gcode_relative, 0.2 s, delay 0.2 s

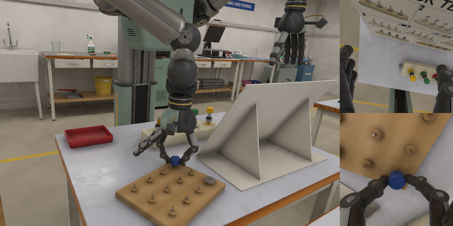R 567 -309 45, 0 1 -100, -78 -63 -1, 22, tips 0 -20 145, 23 104 128, 0 20 147, -23 104 128. L 620 93 312, 0 0 -100, 0 -100 0, 126, tips 0 76 145, 23 -74 147, 0 -74 147, -23 -74 147. Base. Camera 982 -713 357, -71 63 -30, 65 76 7

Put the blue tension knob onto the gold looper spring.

T1 G91 G1 X-0.6 Y0.5 Z14.2 A0.0 B0.0 C0.5 S7.3
